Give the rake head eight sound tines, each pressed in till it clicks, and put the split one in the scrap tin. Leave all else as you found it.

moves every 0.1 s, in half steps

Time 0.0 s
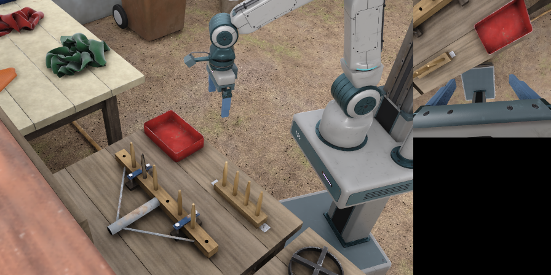C544 R512691483499600500472500596110e591592487

R500500500500500500460
R488504491499496504460
R468510477495492509460
R445518463490486516460
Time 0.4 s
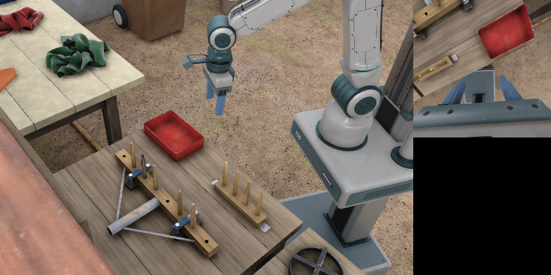C544 R508692480495600498468501595053e590593486

R426522452488482521500
R418526444487480523500
R415526441487478525500
R416526439487478525500
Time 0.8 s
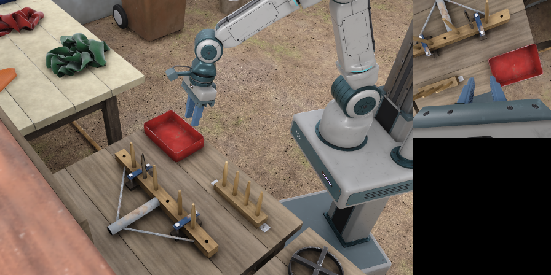C544 R491697468480597487454503589031e580596484

R415524441487478525500
R413524440486478527500
R415526441484478526500
R426522447487482523500
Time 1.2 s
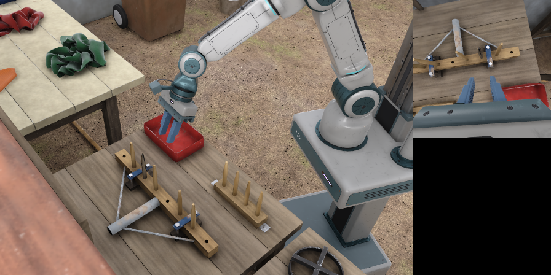C544 R473703456467590473440502580031e568602485

R439516456489486519500
R462508471493490512500
hold
R497500497
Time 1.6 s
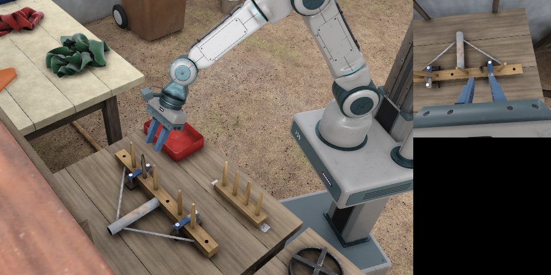C544 R467704451462587468435500576031e561606486

hold
hold
R495512496
R487532489
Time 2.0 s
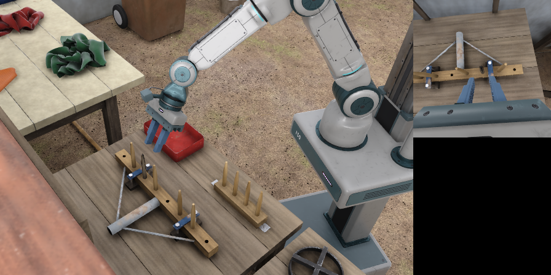C544 R466706450462587468436500576031e560606486

R476556478
R468574471
R470570472
R475554480
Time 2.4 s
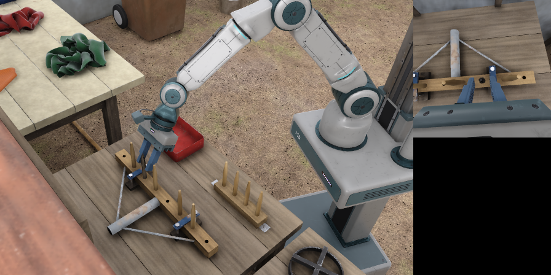C544 R460720445462587468435500576031e550615484

R487530489
R495512496
hold
R500500500500500500469
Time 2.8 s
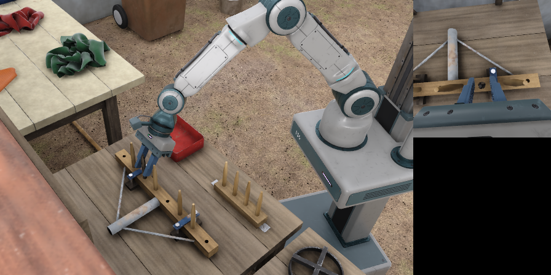C544 R459723444462587468436500576031e547618483

hold
hold
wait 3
R500478500
R501456503
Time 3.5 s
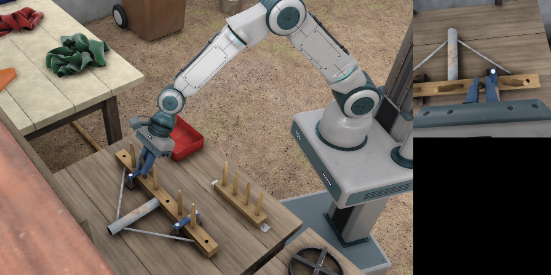C544 R458722444462587468435500576011e548617483

R506438517
R511448534500504496500
R509470533502512484500
R509490522506518472500
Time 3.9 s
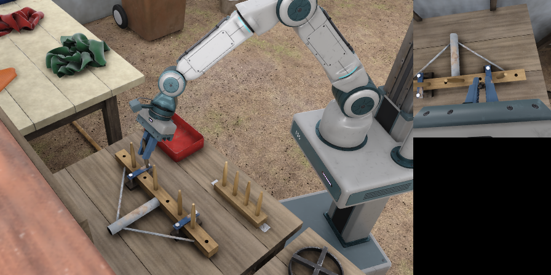C544 R460711449465589469439503579011e553612483

R513506524509520469500
R516508538509520469500
R518506549507520469500
R518506549508522467500
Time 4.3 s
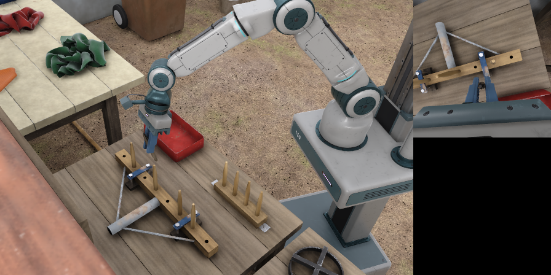C544 R463712457482596479452510587011e551615479

R519508546508522467500
R519506546507520469500
R521506548507520469500
R519506547507522469500
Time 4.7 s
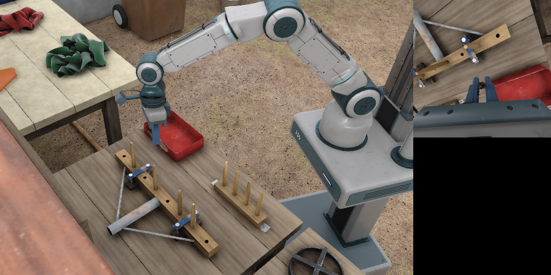C544 R468714466503599485470515594011e546619478

R519506546507522469500
R519504546507520469500
R519504547507520469500
R519504546508522467500
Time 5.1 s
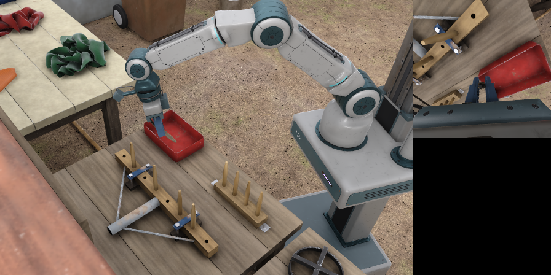C544 R472715476523597488488515598011e540626480

R518504539508522467500
R516502532507520469500
R514500524505520468500
R514500520505522468500
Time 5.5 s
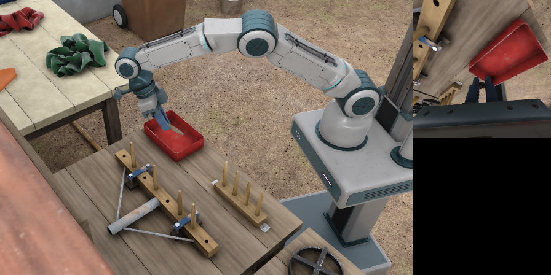C544 R475715483543589488507510599011e533636483

R511500517507522469500
R510500519507520469500
R515510533505516474500
R518524549504512482500
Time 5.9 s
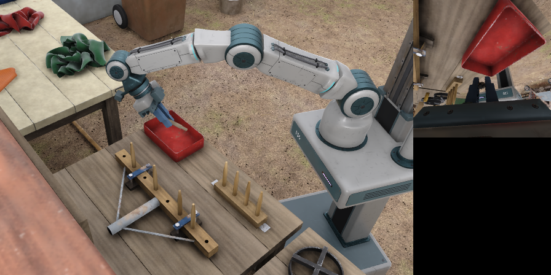C544 R478716488560579485523502597011e527647487

R517540547
R509550533
R505538517
R502514507500500500500
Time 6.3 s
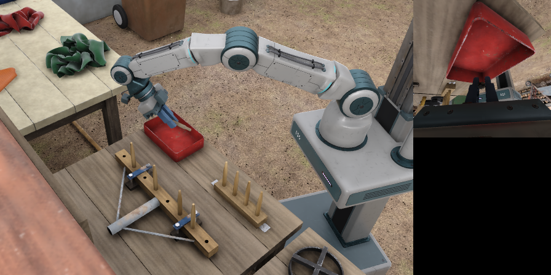C544 R480725496562577484525500597011e525650491

hold
hold
R499514497
R501530498
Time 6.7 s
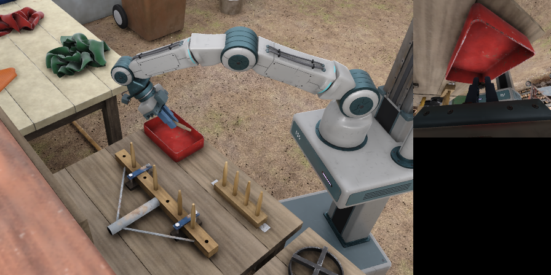C544 R480725496562577484525500597011e525651491

R500544500
R500548500
R500540500
R500528500500500500519
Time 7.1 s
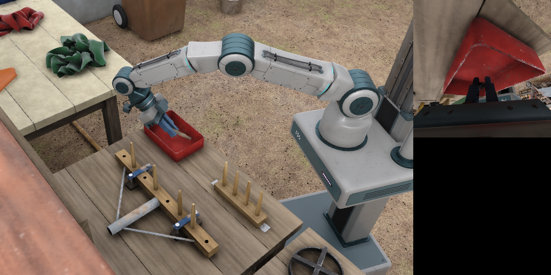C544 R480735496562577484525500597011e524656491

R500514500
hold
hold
hold
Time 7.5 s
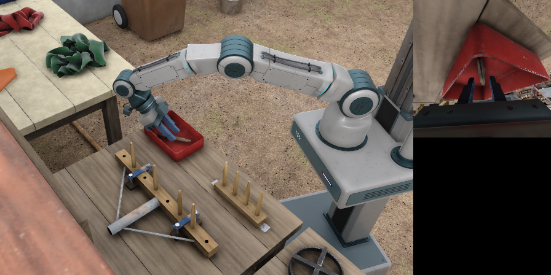C544 R480736496562577484525500597030e523657491

hold
R497484501498492506500
R499468502498484512500e515458482
R506446496496478518500
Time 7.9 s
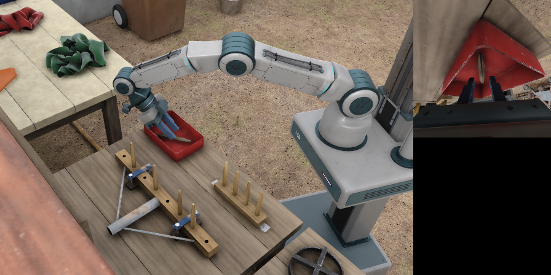C544 R480733496560579486520502598030e525653490

R515438488496472522500
R523450483495470524500
R535474475495470524500
R547492464494470523500
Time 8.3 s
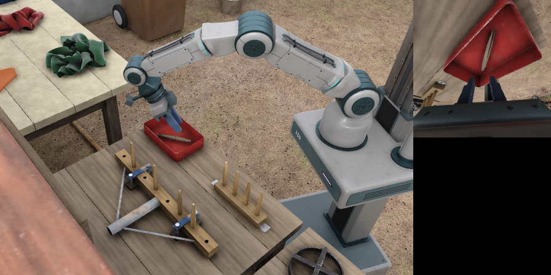C544 R485724492548588495498507600030e534634484

R562498453494470523500
R574500444495470524500
R580500440496470522500
R582500439496470522500
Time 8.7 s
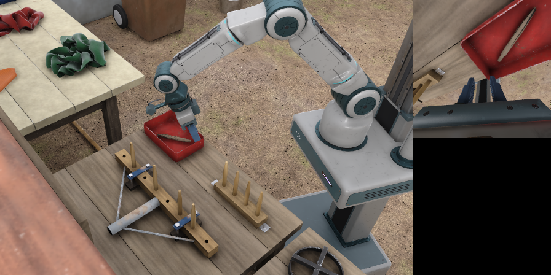C544 R499724481533594500475508596030e550616478

R582500439494470521500
R582500439494470523500
R580500440494470523500
R571500447496470522500
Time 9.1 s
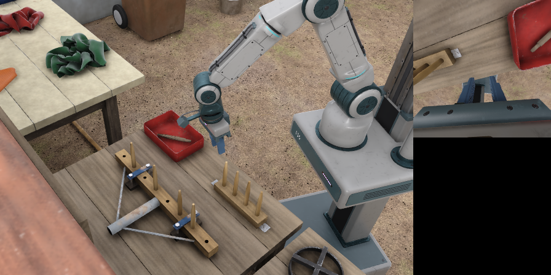C544 R516724468516599502453506588030e568603475

R557500455496472522500
R542502456495476519500
R529504451494480515500
R501510432497488508500
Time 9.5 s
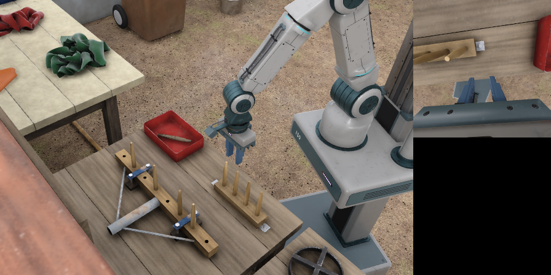C544 R526724458501600500437501578030e578598475

R474516420
R460518430500498500500
R462514454
R476506478
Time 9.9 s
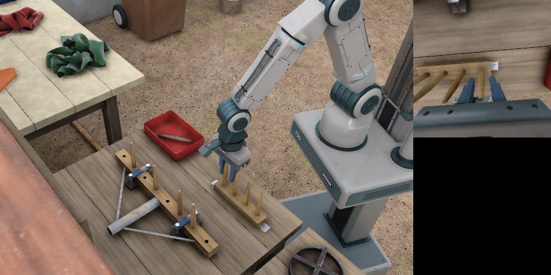C544 R519728444500600500435500576030e572603467

hold
hold
hold
hold
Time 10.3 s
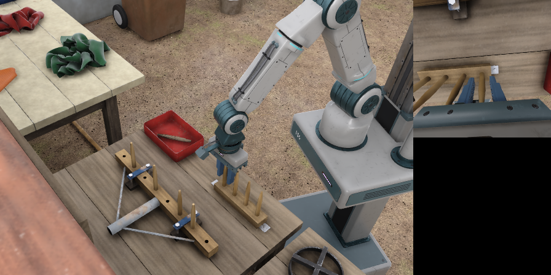C544 R518728443500600500435500576030e571603467

R500500500500500500470
hold
hold
hold
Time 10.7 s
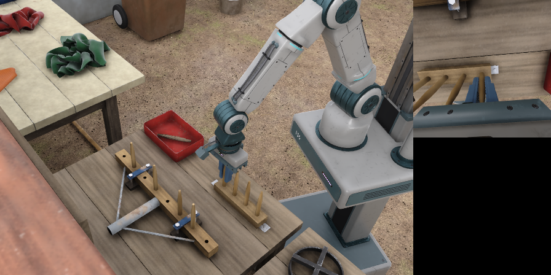C544 R518728443500600500435500576011e571603467

R500494500
R499472502
R494448500
R471432502
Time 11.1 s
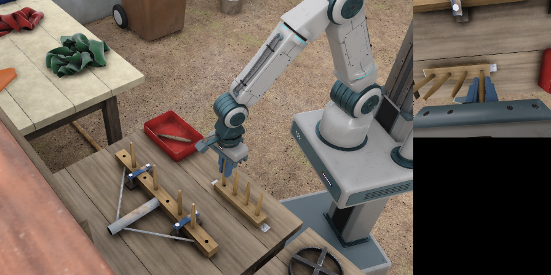C544 R517720443500600500435500576011e574601468

R444432503
R415456505
R396484504
R385500505
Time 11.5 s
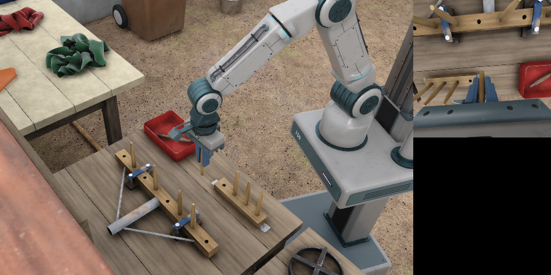C544 R499713444501600500435500576011e569604469

R385502505
R387500505
R387500505e428560486
R392502505
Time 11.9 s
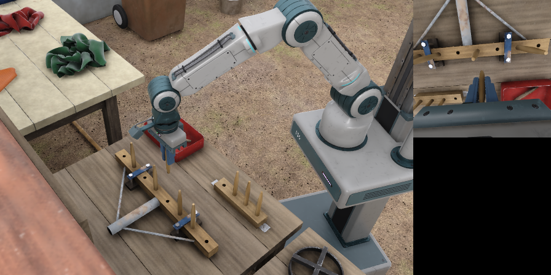C544 R475712445501600500435500576011e553615467

R403506503
R426514505
R450522503
R477518500
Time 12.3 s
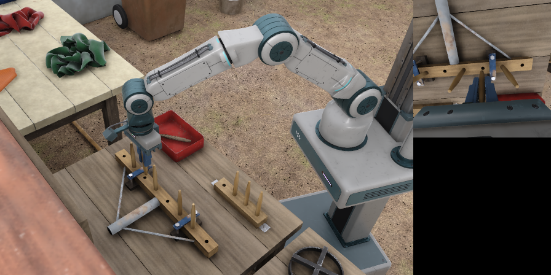C544 R461716446501600500435500576011e542628466

R492508499
hold
hold
R500508500
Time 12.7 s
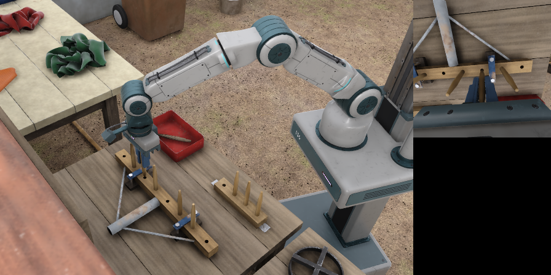C544 R461716446500600500435500576011e541629466

R500520500
R500530500
R500536500
R502538501
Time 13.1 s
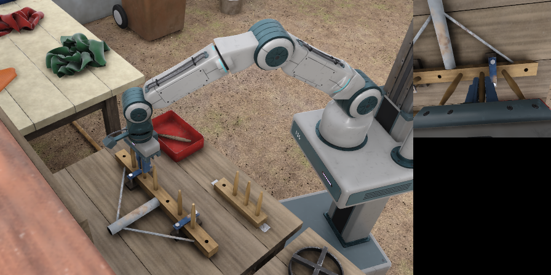C544 R460722446500600500435500576011e540631465

R502536501
R499526502
R499526502
hold
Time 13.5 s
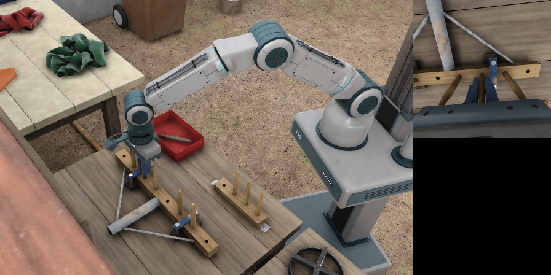C544 R460724446499600500435500576012e539632465

hold
R502510501
R502498501
R501496503
hold
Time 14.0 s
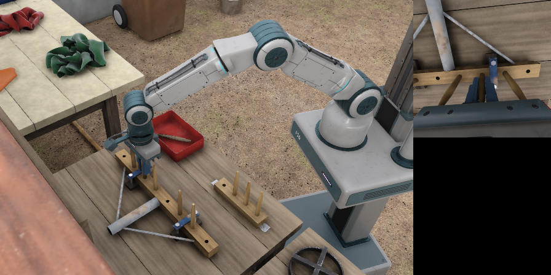C544 R461724446499600500435500576011e540631465

hold
R501496503501500498519
hold
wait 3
R500496500
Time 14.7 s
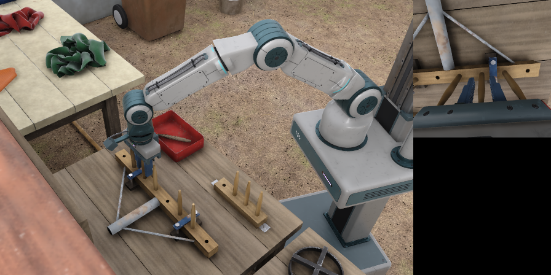C544 R461724446500600500435500576030e539631465

hold
hold
R500486500
R500462500
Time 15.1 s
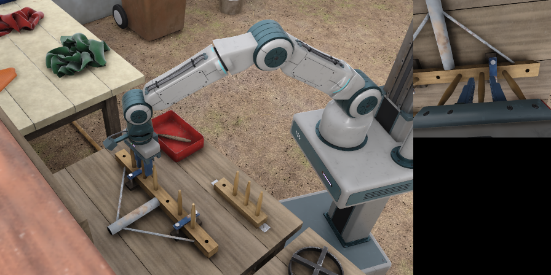C544 R461723446500600500435500576030e539631465

R500434500
R500410500
R510402495
R526406486
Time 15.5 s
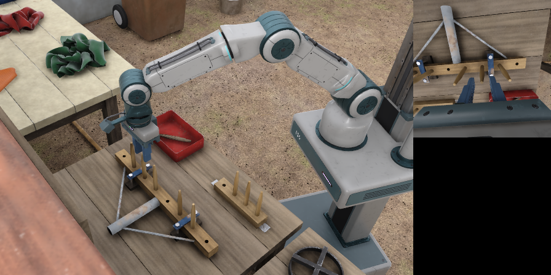C544 R461706446500600500435500576030e544625467

R551436472
R572482460
R585522455
R588538451
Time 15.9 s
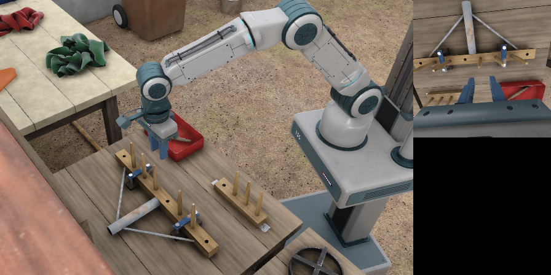C544 R475700438500600500435500576030e554615465

R586542453
R586542453
R586544453
R585544455
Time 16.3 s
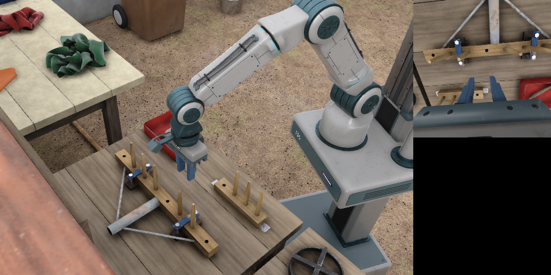C544 R493709428500600500435500576030e563610461

R585544455
R585542455
R588542464
R591542478
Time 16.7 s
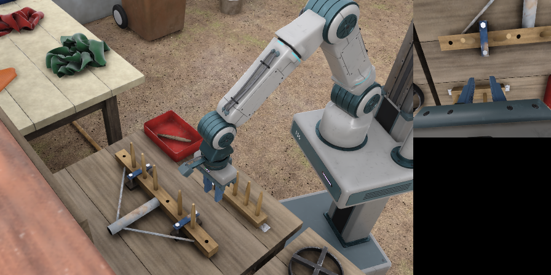C544 R511718419500600500435500576030e570607457

R589542501
R586536527
R572528541500500500500
R553520541
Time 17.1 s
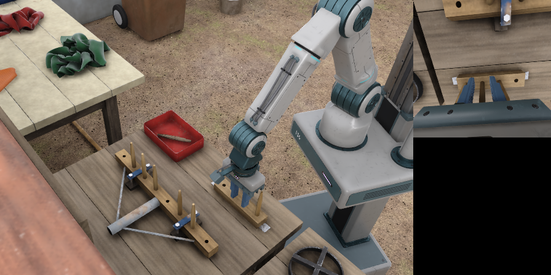C544 R527726421500600500435500576030e577603459

R533512527
hold
R503500503
hold
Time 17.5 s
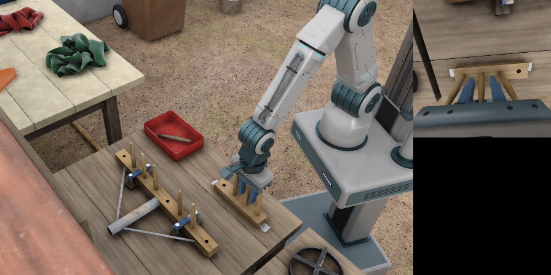C544 R533728426500600500435500576030e578602460

hold
R500500500500500500470
hold
hold
hold
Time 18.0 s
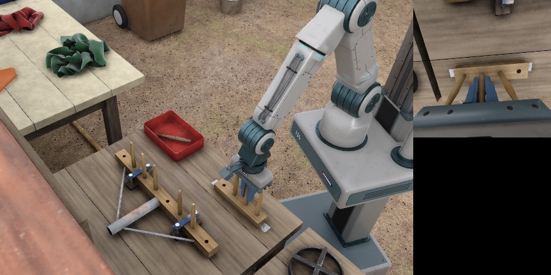C544 R533728426500600500435500576011e578602460

R500486500
R500462500
R491440490
R477426475
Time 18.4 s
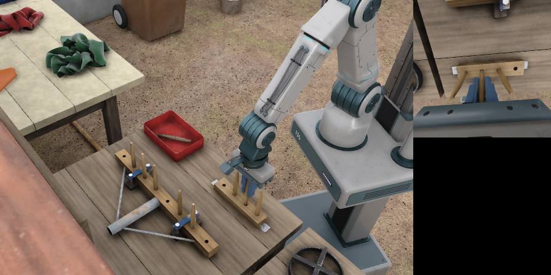C544 R532721425500600500435500576011e582600463

R458438453
R442468432e476524461
R432492419
R429500414
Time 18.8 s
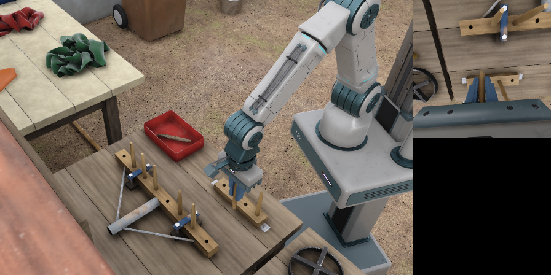C544 R521712412500600500435500576011e578603457

R432500419
R435502423
R445510435
R461522456
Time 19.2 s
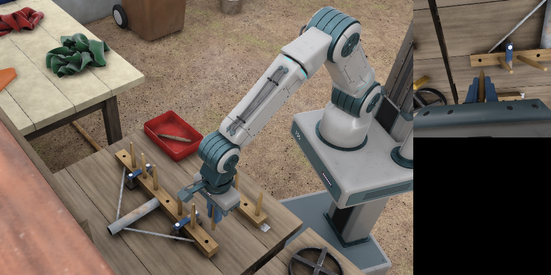C544 R508713396500600500435500576011e568614446

R477522477
R491512490
hold
hold
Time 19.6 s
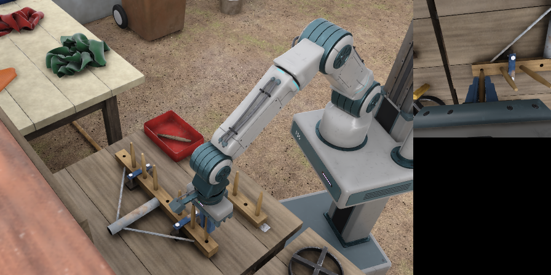C544 R505716393500600500435500576011e565618444

hold
R500506500
R500514500
R500522500
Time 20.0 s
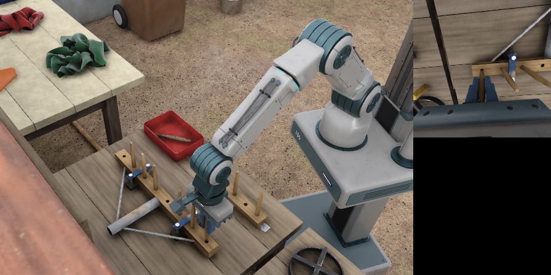C544 R505717393500600500435500576011e565618443

R499524502
R501528503
R501530503
R500532500
